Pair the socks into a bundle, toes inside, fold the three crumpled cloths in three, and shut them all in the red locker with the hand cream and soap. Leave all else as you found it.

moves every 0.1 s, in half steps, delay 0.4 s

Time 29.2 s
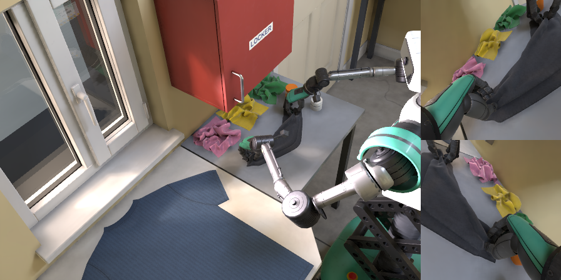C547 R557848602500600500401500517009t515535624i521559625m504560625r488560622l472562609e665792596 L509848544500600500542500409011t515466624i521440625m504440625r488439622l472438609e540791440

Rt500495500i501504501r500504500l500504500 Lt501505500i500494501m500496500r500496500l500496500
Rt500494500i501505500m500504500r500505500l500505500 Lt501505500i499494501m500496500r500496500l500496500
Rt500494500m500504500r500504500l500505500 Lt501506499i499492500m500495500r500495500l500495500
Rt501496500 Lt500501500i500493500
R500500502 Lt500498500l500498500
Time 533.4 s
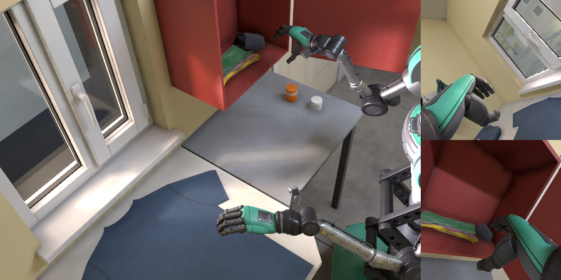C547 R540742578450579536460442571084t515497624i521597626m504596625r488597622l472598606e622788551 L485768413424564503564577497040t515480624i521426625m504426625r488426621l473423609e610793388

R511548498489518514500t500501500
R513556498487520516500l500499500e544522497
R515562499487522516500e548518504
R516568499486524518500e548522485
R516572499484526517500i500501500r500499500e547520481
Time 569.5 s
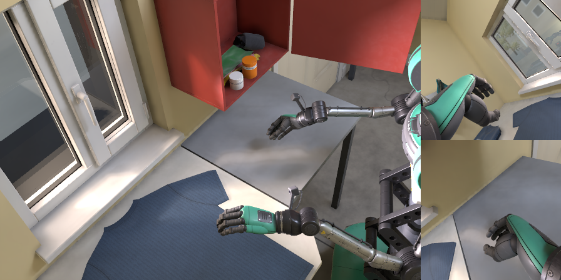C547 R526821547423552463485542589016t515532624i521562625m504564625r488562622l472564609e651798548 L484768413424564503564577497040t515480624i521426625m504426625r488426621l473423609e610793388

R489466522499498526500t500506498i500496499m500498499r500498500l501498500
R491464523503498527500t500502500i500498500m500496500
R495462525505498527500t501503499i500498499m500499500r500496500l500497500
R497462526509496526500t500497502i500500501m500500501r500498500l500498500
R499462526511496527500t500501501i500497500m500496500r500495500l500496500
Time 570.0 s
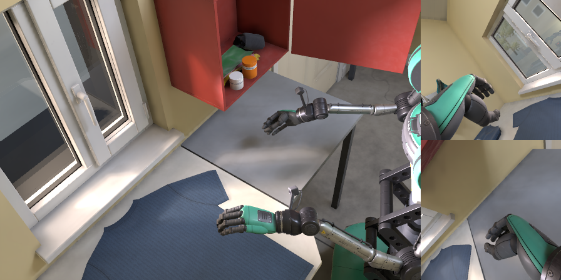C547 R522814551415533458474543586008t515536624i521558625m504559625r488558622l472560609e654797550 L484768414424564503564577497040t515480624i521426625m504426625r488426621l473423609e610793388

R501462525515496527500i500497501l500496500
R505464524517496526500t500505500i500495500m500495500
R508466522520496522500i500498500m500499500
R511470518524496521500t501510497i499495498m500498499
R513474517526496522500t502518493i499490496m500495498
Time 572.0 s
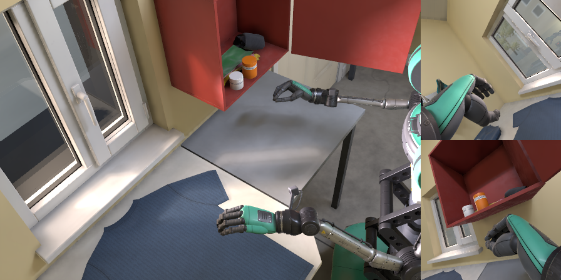C547 R535794569412517455455439565000t514542623i521552626m504551625r488551622l472553609e667796551 L484768413424564503564577497040t515480624i521426625m504426625r488426621l473423609e610793388

R528510512527500508500
R529508510525500507500
R529506510525500509500
R529506510523500509500
R528504512521500508500
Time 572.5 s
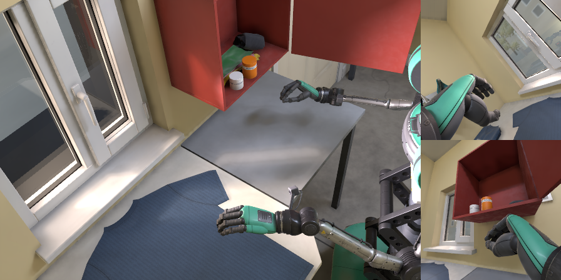C547 R543798573411524461460420544000t514542623i521552626m504551625r488551622l472553609e670796549 L484768413424564503564577497040t515480624i521426625m504426625r488426621l473423609e610793388

R527502509521500508500i500497499
R527502509519500508500e506502491
R527502509519500508500
R527500509516502509500t501504500i499497499
R527498509516502509500
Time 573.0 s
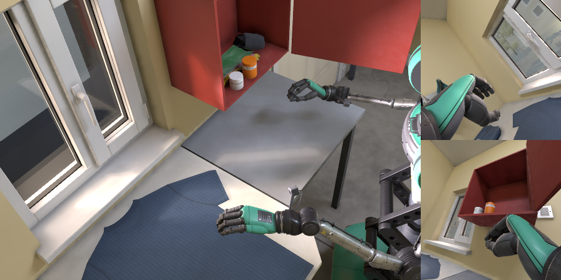C547 R551800575409525467466409524000t514542623i521552626m504551625r488551622l472553609e673796548 L484768413424564503564577497040t515480624i521426625m504426625r488426621l473423609e610793388

R525498507514500509500
R523500507515500507500
R523500507513500507500m500499500
R521498506513500507500t501503498
R513498505
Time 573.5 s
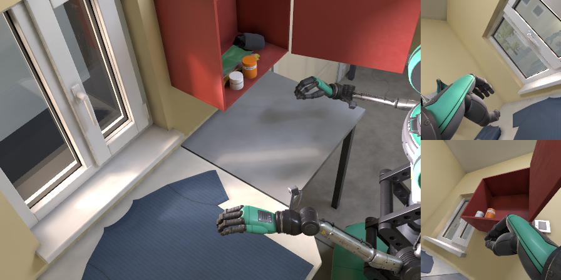C547 R558800578407523473473404508000t515543624i521552626m504551625r488551622l472553609e675796546 L484768414424564503564577497040t515480624i521426625m504426625r488426621l473423609e610793388

R504500501502500502500
hold
hold
hold
B500500492
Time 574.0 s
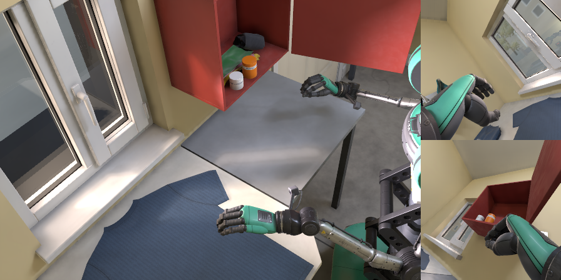C547 R564800580405521476479402497000t515543624i521553626m504551625r488551622l472553609e676796546 L485768414424564503564577497040t515480624i521426625m504426625r488426621l473423609e610793388

B500500478
B500500463
Ri500497499 B500500450
B500500439
B500500432
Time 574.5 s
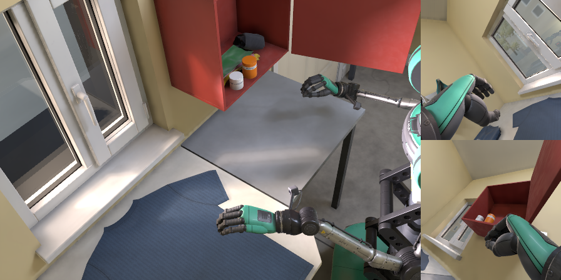C547 R565800580405521476479402498000t515543624i521552626m504551625r488551622l472553609e677796545 L484768415424564504564577497040t515480624i521426625m504426625r488426621l473423609e609793388

B500500429
B500500431
B500500436
B500500444
B500500456
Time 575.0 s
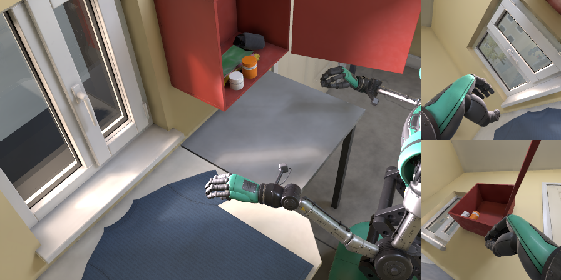C547 R588800594402521495479402502000t515543624i521552626m504551625r488551622l472553609e691796538 L476768448426564519562577484040t515480624i521426625m504426625r488426621l473423609e594793397

B500500471
B500500487
hold
Rt500503499
hold
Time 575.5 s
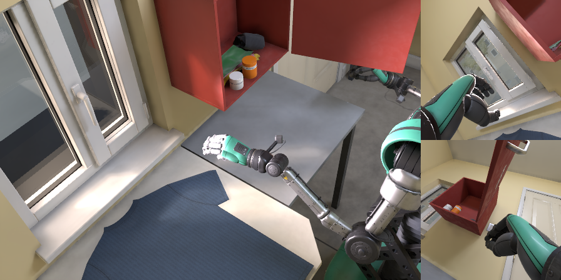C547 R616800605404521517480402506000t515543624i521552626m504551625r488551622l472553609e705796527 L476768486432564535557577471040t515480624i521426625m504426625r488426621l473423609e579793411

hold
R495478497501496504500
R489452494502494511500
R484432491503490515500
R480422486505488517500
R477418483505488517500
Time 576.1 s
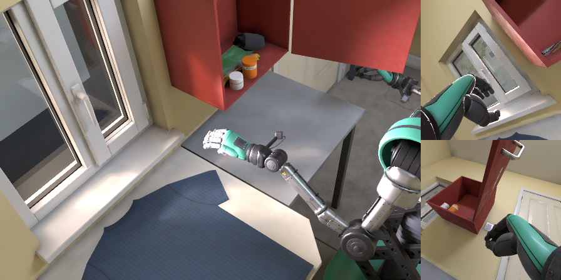C547 R619800605404521519480402507000t514543624i521552626m504551625r488551622l472553609e706796526 L476768490433564536557577470040t515480624i521426625m504426625r488426621l473423609e578793413

R477422483505488517500
R481432484503488517500
R483446484502490513500
R487460485500492508500e485504503
R491472486501494506500
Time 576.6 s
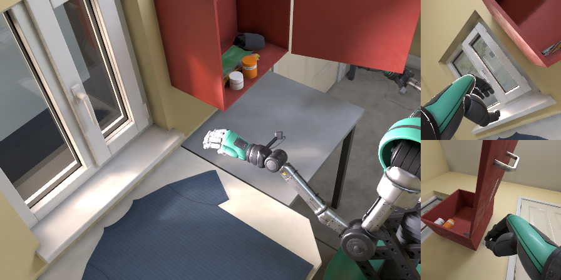C547 R615782602401507511493400502000t514543624i521552626m504551625r488551622l472553609e705796529 L476768490433564536557577470040t515480624i521426625m504426625r488426621l473423609e578793413

R493480484501494504500
R495484483499494504500t501503499
R495488483499496504500
R496492481
R495496476
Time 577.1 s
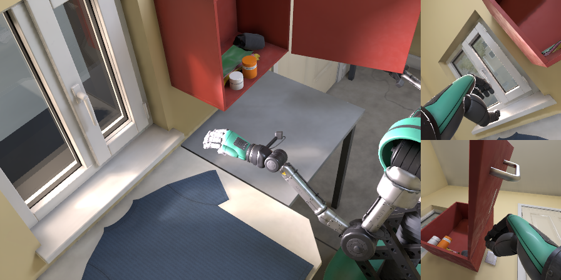C547 R610768598400497502503400500000t514543624i521552626m504551625r488551622l472553609e702796531 L476768490433564536557577470040t515480624i521426625m504426625r488426621l473423609e578793413

R495500474
R493500472
R490500469
R487500465500502502500
R486498460
